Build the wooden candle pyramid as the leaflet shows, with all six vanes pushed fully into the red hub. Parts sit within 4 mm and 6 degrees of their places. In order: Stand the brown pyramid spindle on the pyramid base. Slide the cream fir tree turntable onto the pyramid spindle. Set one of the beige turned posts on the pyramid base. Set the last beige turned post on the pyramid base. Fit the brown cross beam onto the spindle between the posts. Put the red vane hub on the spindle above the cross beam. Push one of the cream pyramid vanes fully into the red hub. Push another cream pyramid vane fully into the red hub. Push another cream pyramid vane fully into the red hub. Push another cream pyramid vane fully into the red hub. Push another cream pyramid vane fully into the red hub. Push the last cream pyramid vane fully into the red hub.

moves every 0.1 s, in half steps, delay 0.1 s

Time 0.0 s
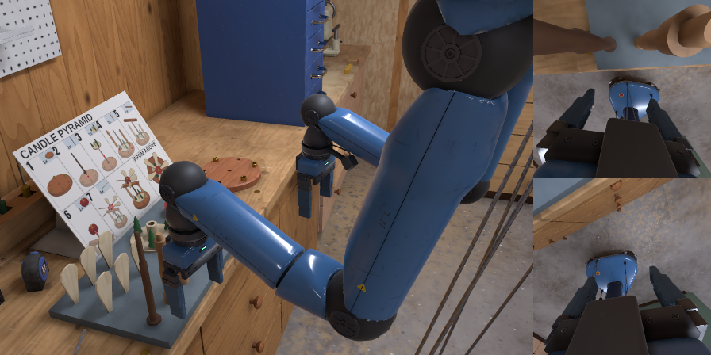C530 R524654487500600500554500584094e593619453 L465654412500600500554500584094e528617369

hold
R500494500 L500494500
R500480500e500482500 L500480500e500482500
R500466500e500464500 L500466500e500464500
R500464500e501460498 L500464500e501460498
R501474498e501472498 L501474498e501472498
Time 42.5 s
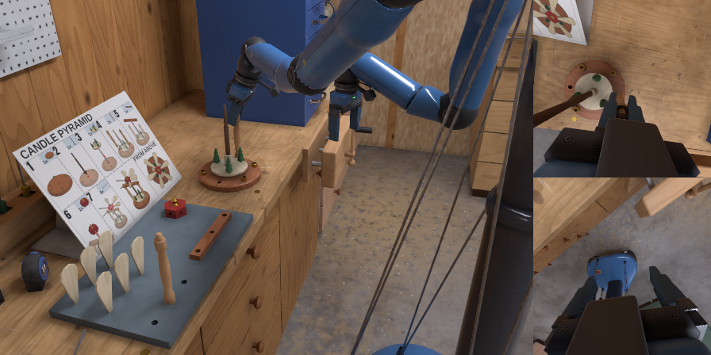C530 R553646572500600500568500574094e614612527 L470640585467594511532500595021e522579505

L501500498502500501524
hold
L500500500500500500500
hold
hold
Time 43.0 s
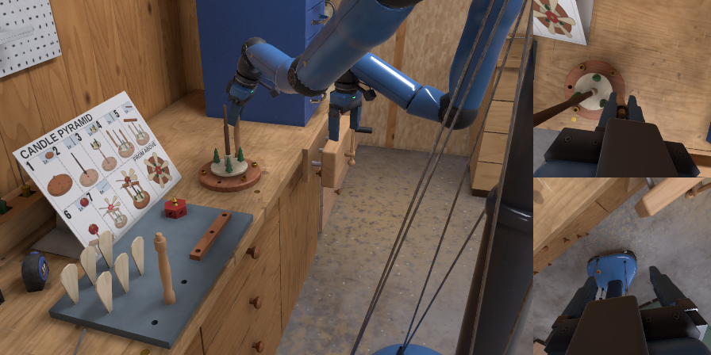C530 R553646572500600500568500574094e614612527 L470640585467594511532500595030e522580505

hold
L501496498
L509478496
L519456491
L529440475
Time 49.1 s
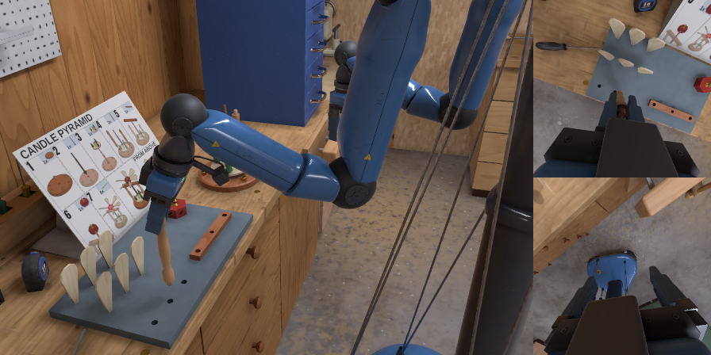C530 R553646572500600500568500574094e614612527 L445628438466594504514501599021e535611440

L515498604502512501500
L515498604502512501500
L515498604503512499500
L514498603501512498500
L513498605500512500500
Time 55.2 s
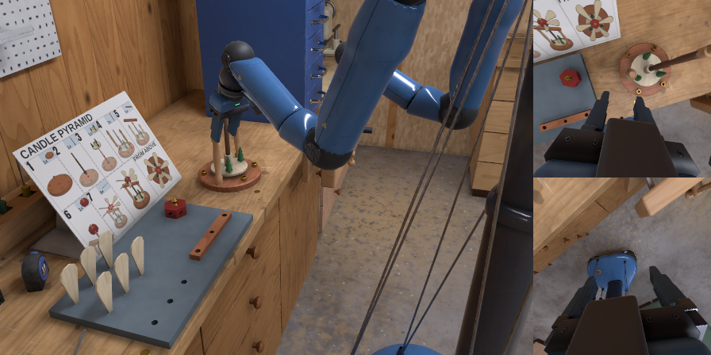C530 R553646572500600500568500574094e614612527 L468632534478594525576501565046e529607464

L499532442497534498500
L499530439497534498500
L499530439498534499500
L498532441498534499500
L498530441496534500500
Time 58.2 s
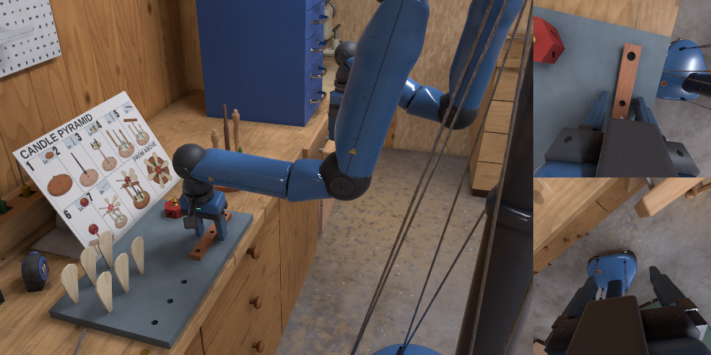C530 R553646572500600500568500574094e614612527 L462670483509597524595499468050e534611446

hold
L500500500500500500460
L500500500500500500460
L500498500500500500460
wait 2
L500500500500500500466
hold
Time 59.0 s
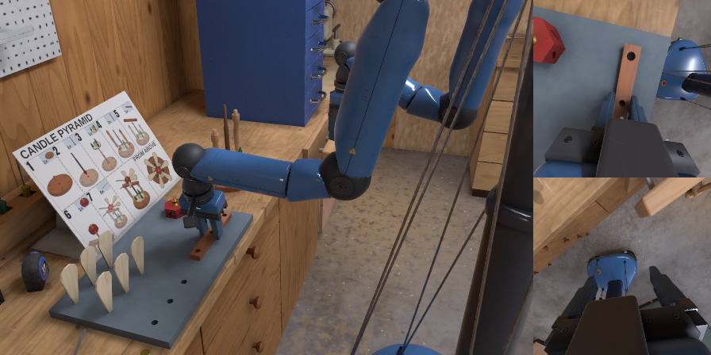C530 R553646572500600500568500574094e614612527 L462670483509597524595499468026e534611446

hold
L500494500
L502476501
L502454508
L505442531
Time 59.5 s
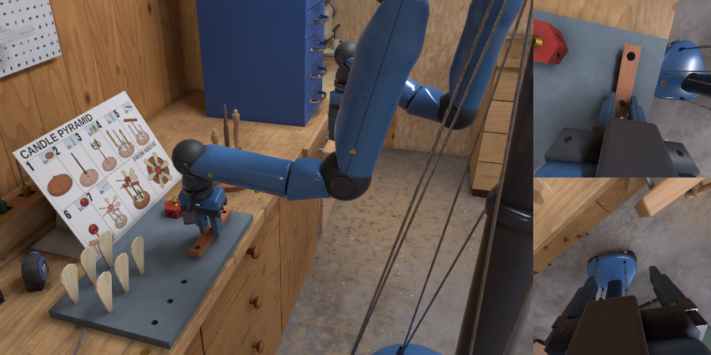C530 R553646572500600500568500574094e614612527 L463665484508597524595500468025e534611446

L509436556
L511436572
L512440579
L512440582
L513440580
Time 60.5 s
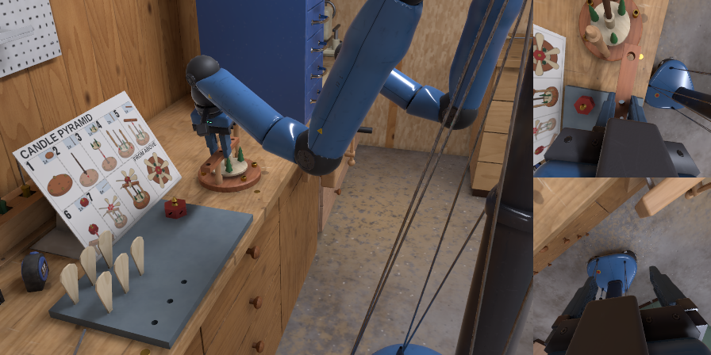C530 R553646572500600500568500574094e614612527 L468632525507597525595501468025e521605464

L511440583507498504500
L509440584507500504500
L504444584504500500500
L500448586
L495452588499500497500
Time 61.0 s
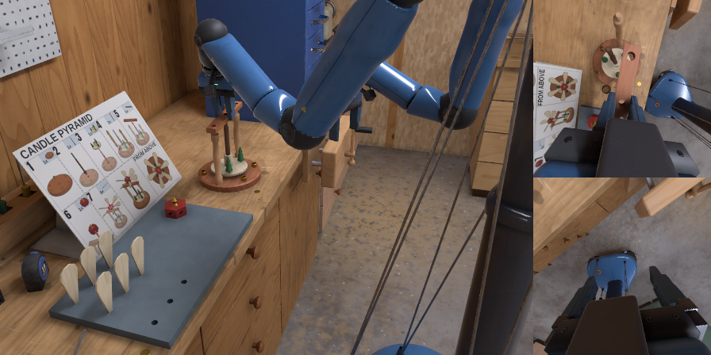C530 R553646572500600500568500574094e614612527 L469617546505596528595504469025e516598476

L491460587495502497500
L488470579493502496500
L492498553
L495520525500500500500
L499518506
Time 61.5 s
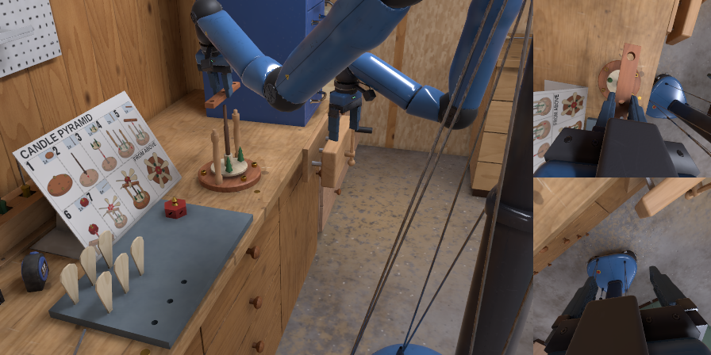C530 R553646572500600500568500574094e614612527 L467613566508597524595500468025e509584493

hold
L499500497500500500500
hold
hold
L502504501
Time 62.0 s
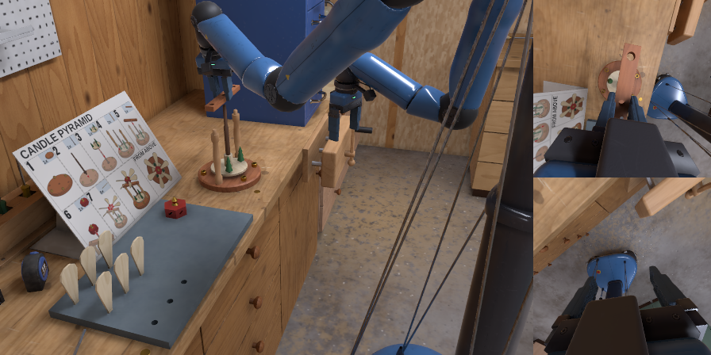C530 R553646572500600500568500574094e614612527 L467613566508597524595500468025e509584493

L502508501
L503512499
L501512498
L501514498
L500518500
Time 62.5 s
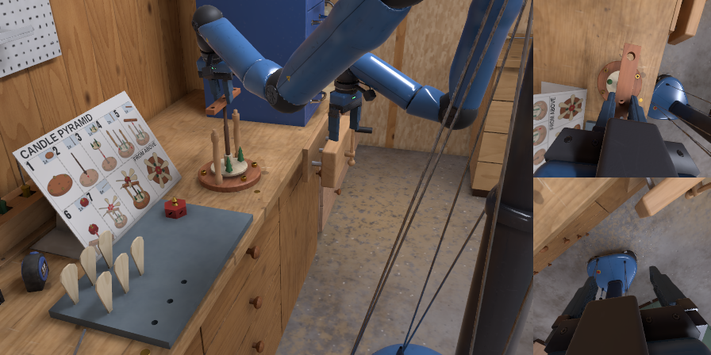C530 R553646572500600500568500574094e614612527 L467616566508597524595500468025e509585492

L500526500
L500532500
L501536498
L501534498
L500522500
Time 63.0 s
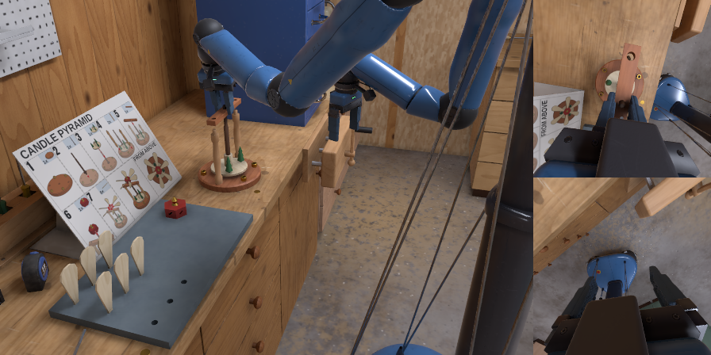C530 R553646572500600500568500574094e614612527 L467625566509597524595500468025e510586491

hold
hold
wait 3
L502504501
L502508501
L503510499
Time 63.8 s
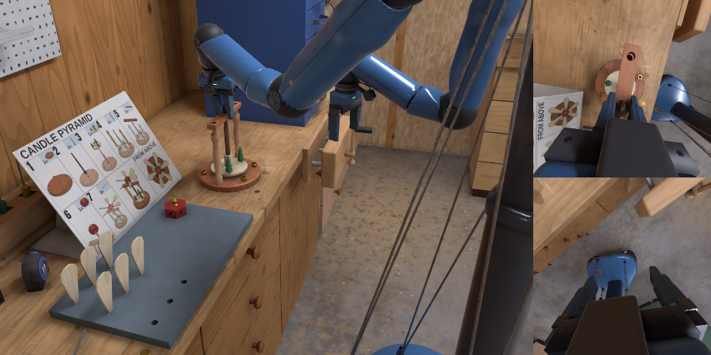C530 R553646572500600500568500574094e614612527 L467627566508597524595500468025e511587491

L501510498
L500510500
L500510500
L500510500
L500512500
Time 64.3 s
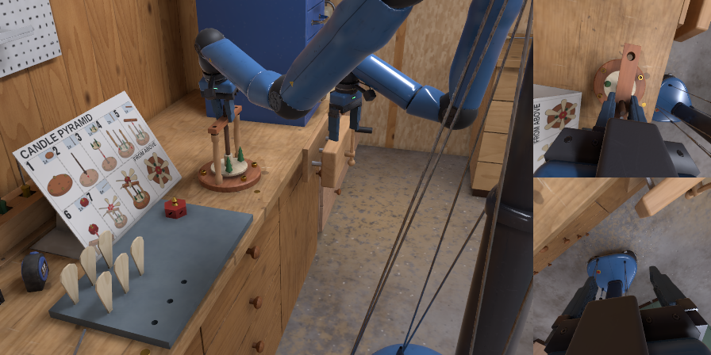C530 R553646572500600500568500574094e614612527 L467630566508597524595500468025e511587490

L500510500
hold
L501504498
hold
hold
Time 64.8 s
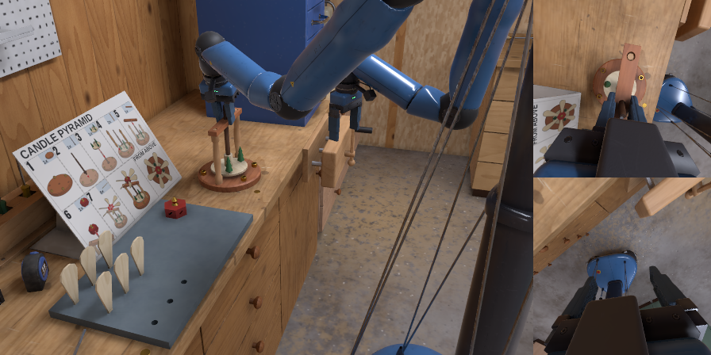C530 R553646572500600500568500574094e614612527 L467631566508597524595500468025e511588490

L500500500
hold
hold
L500500500
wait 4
L500498500500500500535
hold
L500500500
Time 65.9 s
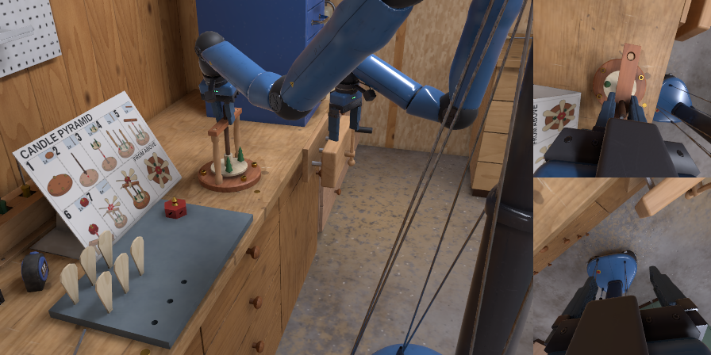C530 R553646572500600500568500574094e614612527 L467631566508597524595500468025e511588490

hold
hold
hold
hold
L500484496
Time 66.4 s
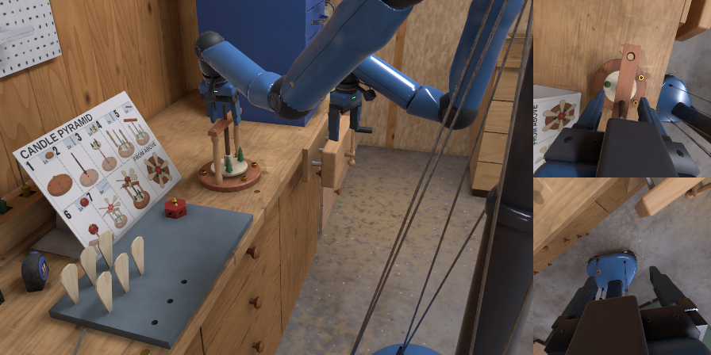C530 R553646572500600500568500574094e614612527 L467631566508597524595500468060e511588490

L497462489
L488452472500492500500
L480456456501478498500
L474472445503470499500
L472490444502466501500
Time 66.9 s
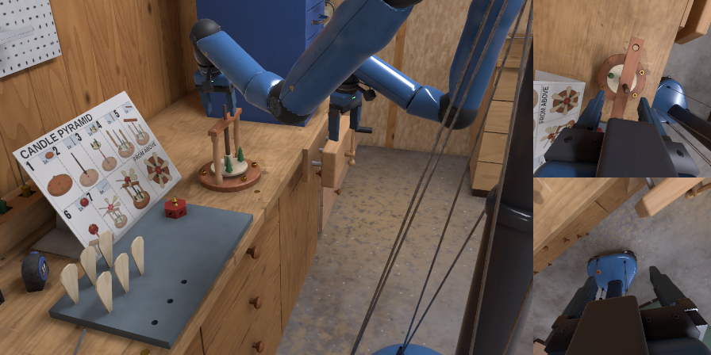C530 R553646572500600500568500574094e614612527 L463621558505596526598500482060e511591485

L472500444502464501500
L473504447502464501500
L474508450500464500500
L476512451500466500500
L475516453502466501500
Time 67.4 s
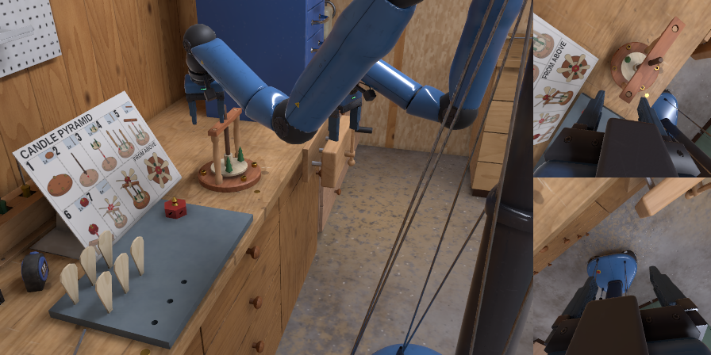C530 R553646572500600500568500574094e614612527 L456623543495596528599501515060e513597476

L476520454502464501500
L477526456502464501500
L478530459502464501500
L479534460502464501500
L481538461502464501500
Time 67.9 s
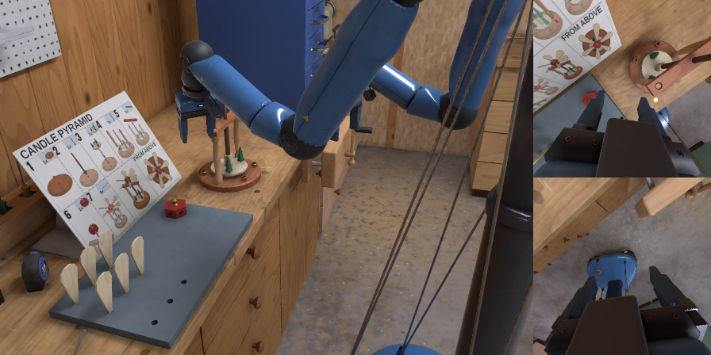C530 R553646572500600500568500574094e614612527 L450630531485595526588501548060e517602468

L481542461501464503500
L482544464501466503500
L482544464502466501500
L482544464503464502500
L482546464503464502500
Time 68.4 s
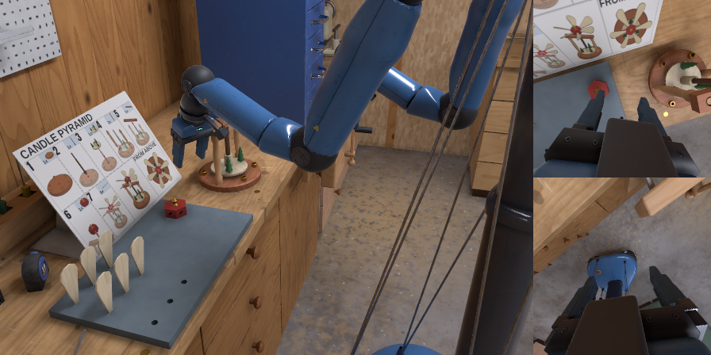C530 R553646572500600500568500574094e614612527 L445643521476595521567501575060e522605462

L482546464502464501500
L483546462502464501500
L485544463501466503500
L486538469502470501500
L489530475502476501500
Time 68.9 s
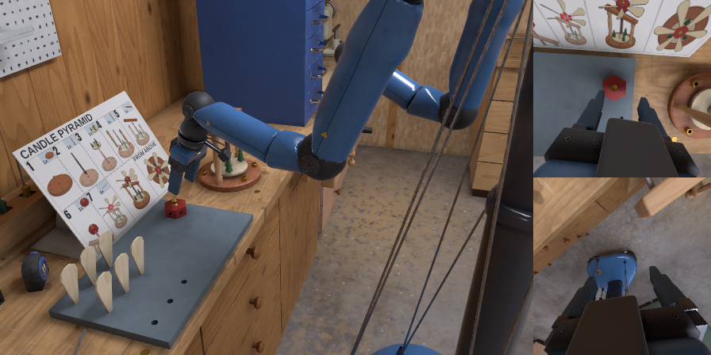C530 R553646572500600500568500574094e614612527 L440655511469594514539500592060e524607458

L493516484502486501500
L499506495500494500500
L500500500
hold
L500498500499502502515
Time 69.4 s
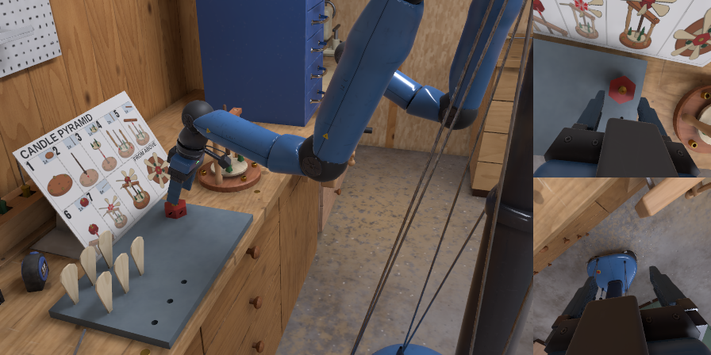C530 R553646572500600500568500574094e614612527 L440657509468594512533499595060e525607458

L496508502499500502500
L491524504
L486534504
L486538504
L488538505
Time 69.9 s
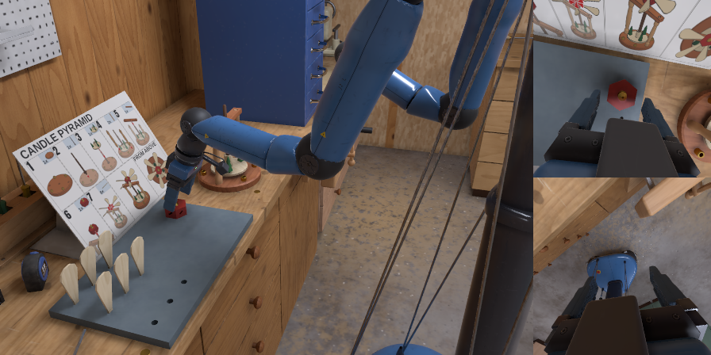C530 R553646572500600500568500574094e614612527 L437664510467594511533500595075e523606459

L488534505
L491522504499500502500
L497510501
hold
hold
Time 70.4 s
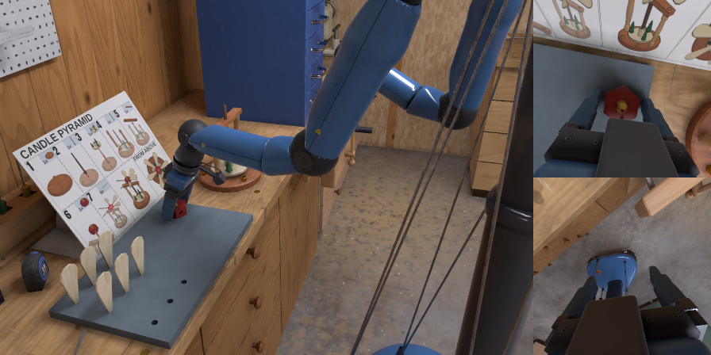C530 R553646572500600500568500574094e614612527 L435669511467594511533501595075e521605460

L501498498500500500460
L500500500500500500460
L500500500500500500460
hold
hold
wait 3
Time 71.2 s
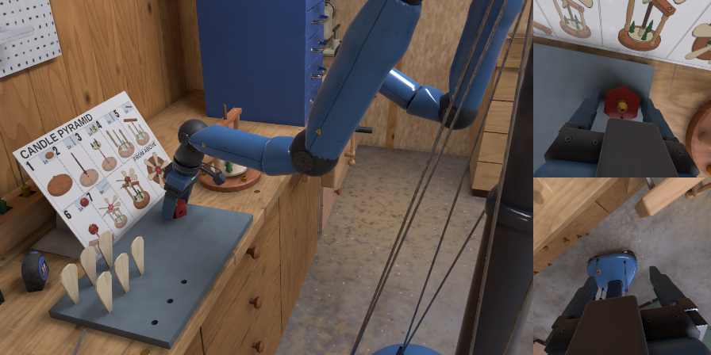C530 R553646572500600500568500574094e614612527 L435669511467594511533501595063e521605460

L500500500500500500460
L500500500500500500460
L500500500500500500490
L500486500500500500490
L502464501500500500490
L505442508
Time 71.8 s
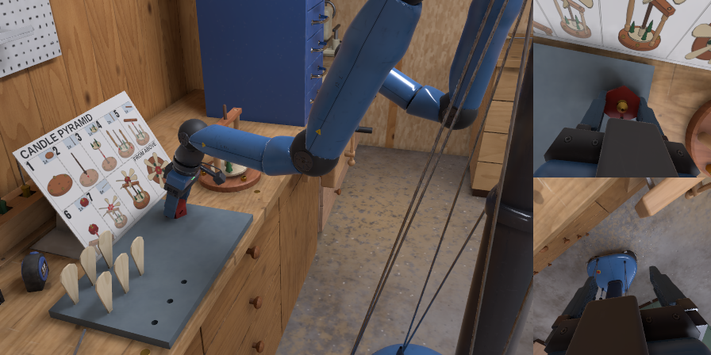C530 R553646572500600500568500574094e614612527 L435667511467594511533501595054e521606460

L510428515
L515418525
L521412535
L523412544
L525414547
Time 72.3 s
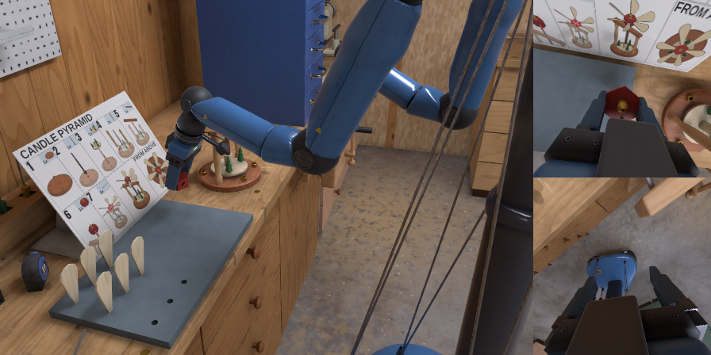C530 R553646572500600500568500574094e614612527 L439646517467594511533501595054e521605464

L530420552
L533426559
L538434566
L541442573
L543450576
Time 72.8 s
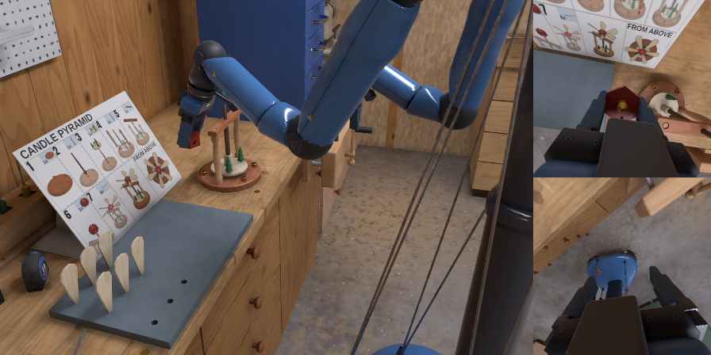C530 R553646572500600500568500574094e614612527 L448626533467594511533501595054e519600475

L545454577
L547456578
L545456577
L544458579
L543460576
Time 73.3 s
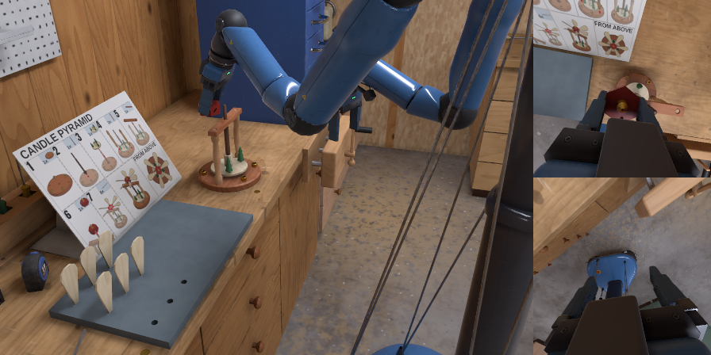C530 R553646572500600500568500574094e614612527 L460613555467594511533501595054e519592490

L536480558
L520510533
L508522514
hold
hold
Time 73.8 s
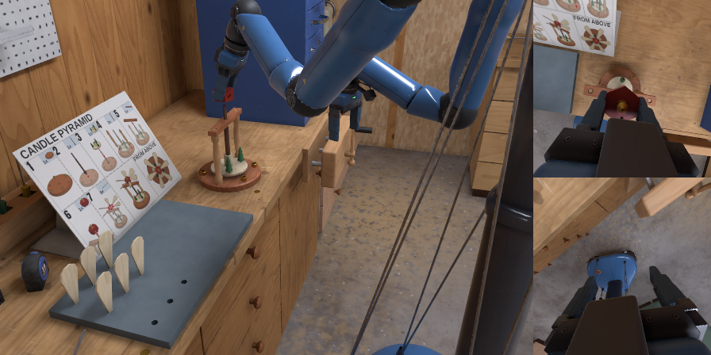C530 R553646572500600500568500574094e614612527 L466613566467594510533501595054e521588495

hold
hold
L501502498
L501506498
L501510498
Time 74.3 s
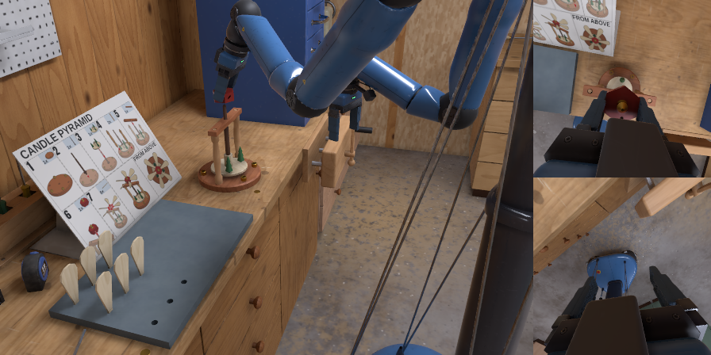C530 R553646572500600500568500574094e614612527 L466613566467594511533501595054e521589495

L499512497
L499512497
L500510500
L502510501
L502510501
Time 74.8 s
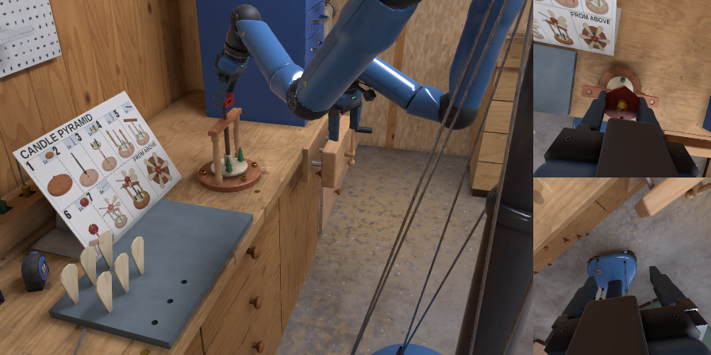C530 R553646572500600500568500574094e614612527 L466616566467594511533501595054e521590494

L500510500
L500510500
L501510498
L501510498
L500510500
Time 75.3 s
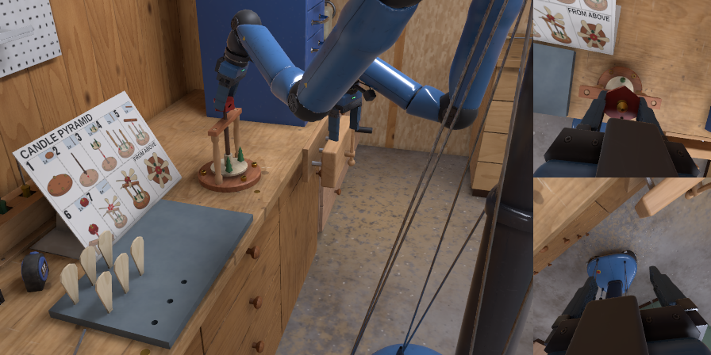C530 R553646572500600500568500574094e614612527 L466619566467594511533501595054e522590493

L500510500
L501508498
L501504498
hold
hold
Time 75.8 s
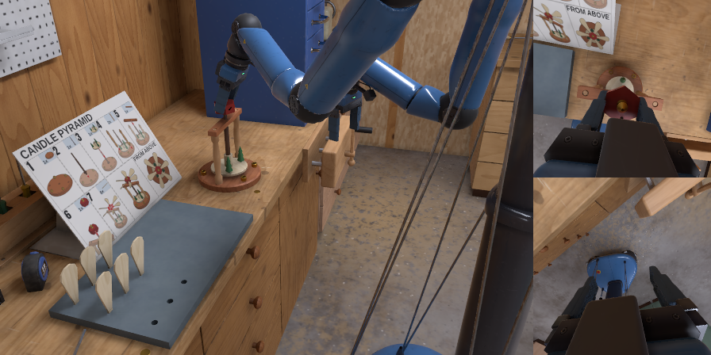C530 R553646572500600500568500574094e614612527 L466621566467594511533500595054e522591493

R500500500500500500460 L500504500500500500522
R500500500500500500460
R500500500500500500460
hold
R500500500500500500460
R500498500500500500466 L498502499
R500498500
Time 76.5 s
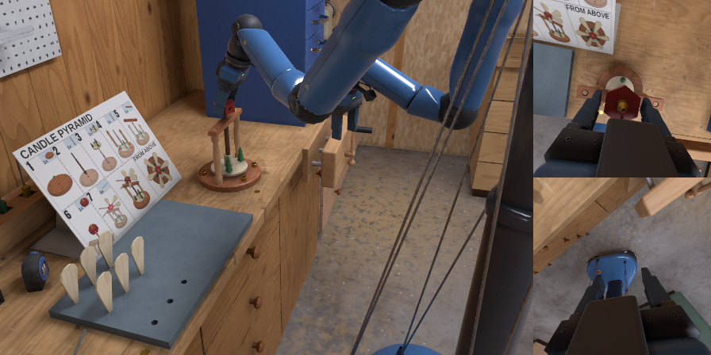C530 R553646572500600500568500574054e614612527 L466621566467594511533500595076e522591492

hold
R500500500
hold
hold
R491494499502506501500 L505482499
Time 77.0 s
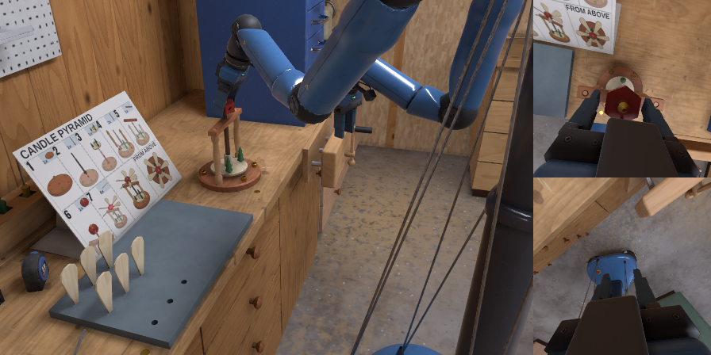C530 R553646572500600500568500574040e614612527 L466621566467594511533500595076e522591492

R478488498501516503500 L515458495
R466482499501524505500 L523440476501494498500
R458480496503530506500 L529436454502486497500
R454476496503534506500 L513460434506478497500
R451474497501536505500 L490492418513472498500
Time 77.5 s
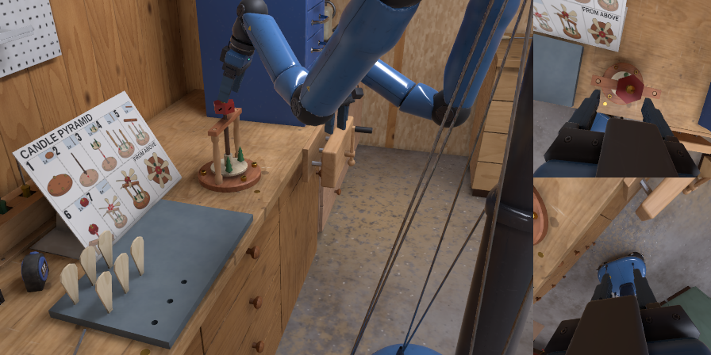C530 R543642571496600503583502556040e609611529 L471608557467594511524497597076e523594490

R450474498500534507500 L475516409513468498500
R451476497500534507500 L466524408511466497500
R451476497500536507500 L461528408508464495500
R450476498499534506500 L464530407506466494500
R452476499499534506500 L466530408507466492500
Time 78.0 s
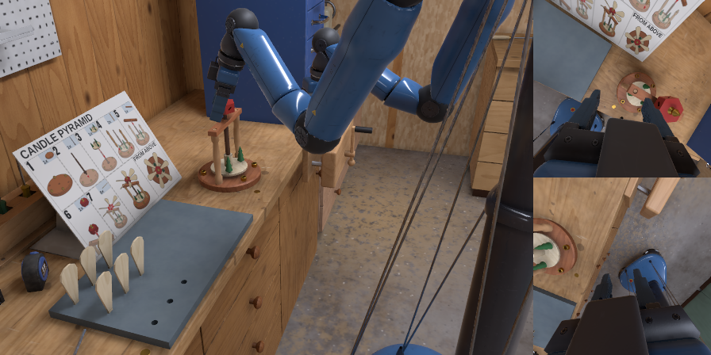C530 R529635570491599505597507525040e599608533 L463615532467594510492487599076e524602473

R453474498499534506500 L465530410507466492500
R453474498497536505500 L464528407504466493500
R451474497496536507500 L466528408502466492500
R451474497496534507500 L465528410503466490500
R453476498495534504500 L467530411503466490500
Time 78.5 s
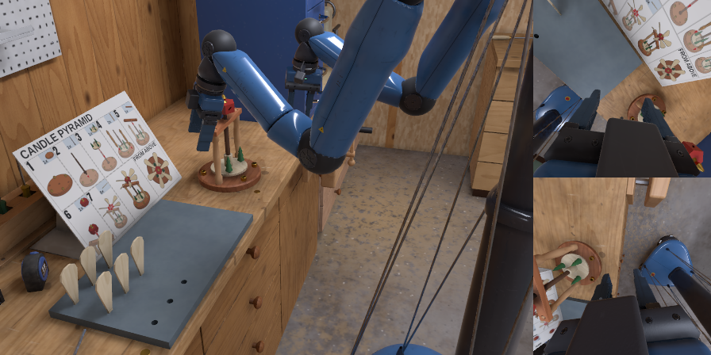C530 R516628570488599506599513491040e589604536 L453623506472596505460484590076e524606461

R453476498495534504500 L467528414503466490500
R453474498495534504500 L467530414502466489500
R454474496496536502500 L466530415503466488500
R452476495495536501500 L465530417503468488500
R451476497495534501500 L463530420501468487500
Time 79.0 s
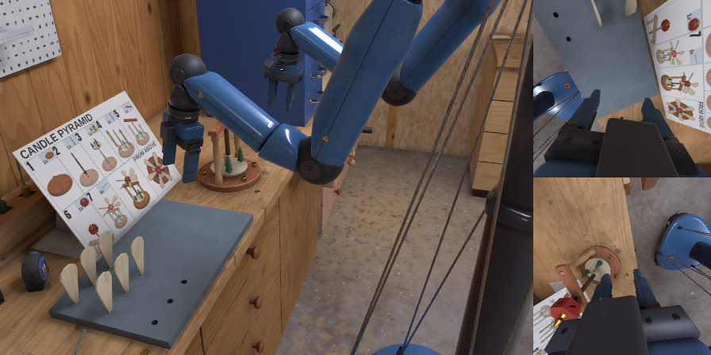C530 R503621569487599505590514458040e577598539 L444631483482598501432487572076e521607453

R453476498496534500500 L464532423499468486500
R454476496494534499500 L465534426499468486500
R454478496493534496500 L463534425501468487500
R455480497492534493500 L461536424503468488500
R456480495493534491500 L458536425502468492500
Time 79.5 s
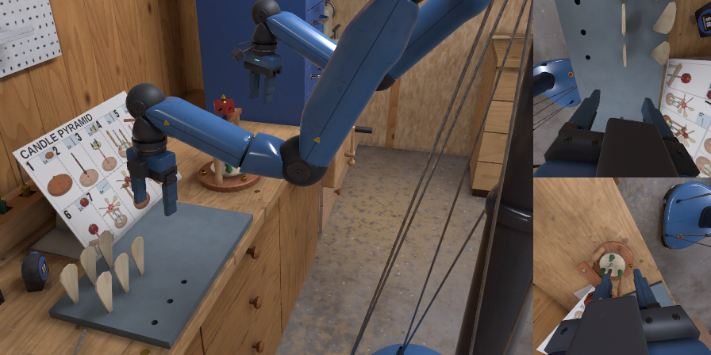C530 R490615568493600503572507431040e564588541 L434641462496600499412497548076e512604448

R456482495494532490500 L462532434503472495500
R458484496494532490500 L473524447502478497500
R455484497497532494500 L485514470501486498500
R450484498499534497500 L496504491
R450486498500536500500 L500498500
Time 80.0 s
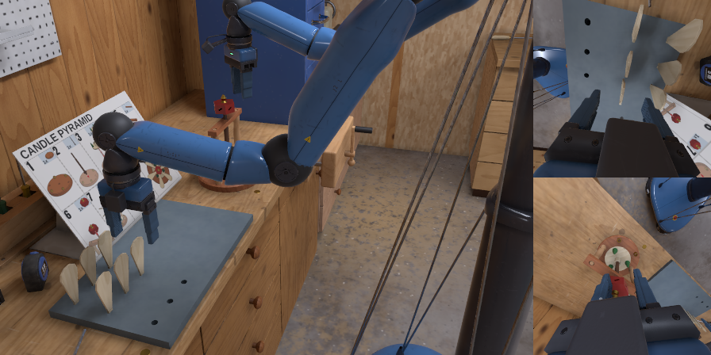C530 R477611566501600500547499412040e551572543 L428647450500600500405500531076e507601444

R450488498501534503500
R455490497501530503500
R467492497502522501500
R480494498500512500500
hold
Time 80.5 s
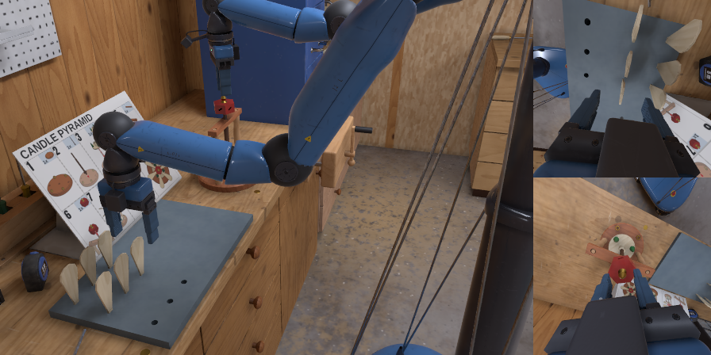C530 R467609566501600500525500403040e544560543 L428647450500600500405500532076e507601444

hold
hold
hold
R500514500 L500514500500502500460
R500528500502502501500 L498528499500502500460
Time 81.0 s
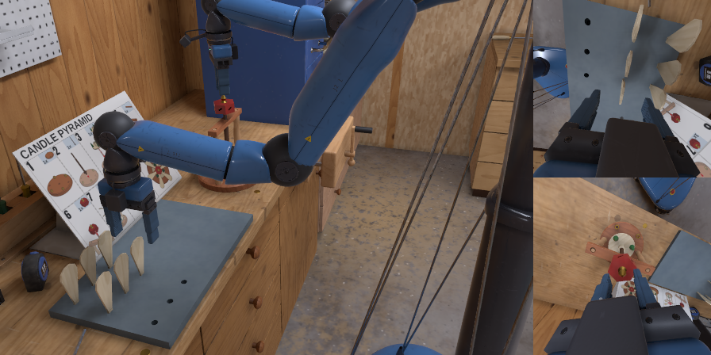C530 R467609566500600500524500403040e543558544 L428647450500600500405500532076e507601444

R500532500 L498532499500502500460
R500528500501500503500 L500526500500500500500
R503518499 L503514499
L503504499500500500463
hold
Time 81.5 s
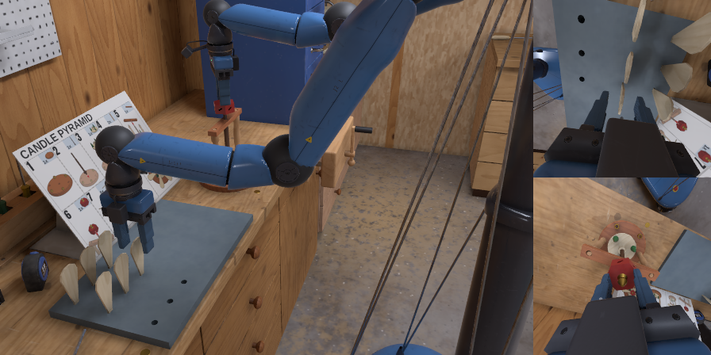C530 R467616566499600501523501403040e544561543 L428653450500600500405500533035e507602444

hold
hold
hold
R500500500500500500460 L500500500500500500475
hold
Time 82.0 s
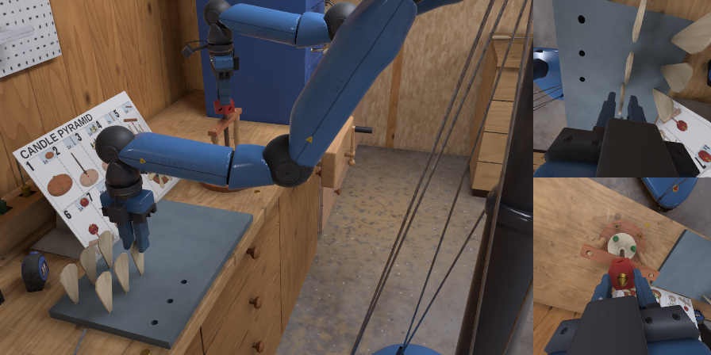C530 R467616566499600501523501403040e544561543 L428654450500600500405500533011e507602444

hold
hold
hold
hold
hold
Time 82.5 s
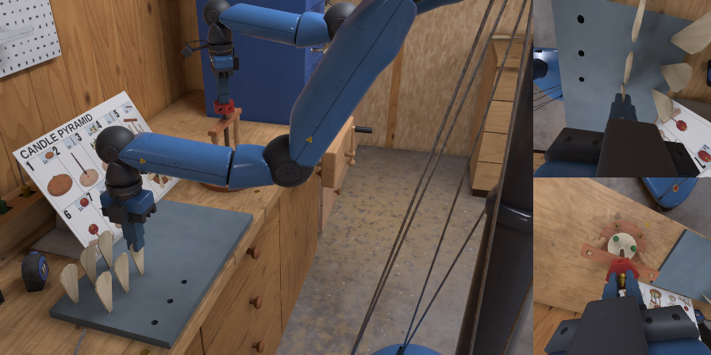C530 R467616566499600501523501403015e544561543 L428654450500600500405500533003e507602444

hold
L502486501
L502464501
L501446503
L502436508504502500500
